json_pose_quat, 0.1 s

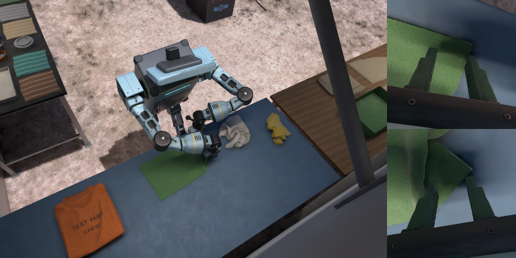R 496 39 838, -2 -7 -100, 0 100 -7, 37. L 311 51 835, 1 -7 -100, -6 100 -7, 38. Base. Camera 1053 -529 2323, -45 34 -83, 53 85 6
{"right": {"position": [0.496, 0.039, 0.838], "rotation": [0.009, -0.003, -0.999, 0.034], "gripper": 0.037}, "left": {"position": [0.311, 0.051, 0.835], "rotation": [0.002, -0.028, 0.999, -0.036], "gripper": 0.038}, "base": [0.000, 0.000, 0.000]}

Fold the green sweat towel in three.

{"right": {"position": [0.491, 0.039, 0.826], "rotation": [0.003, -0.003, -0.999, 0.033]}, "left": {"position": [0.312, 0.051, 0.827], "rotation": [0.002, -0.028, 0.999, -0.037]}}
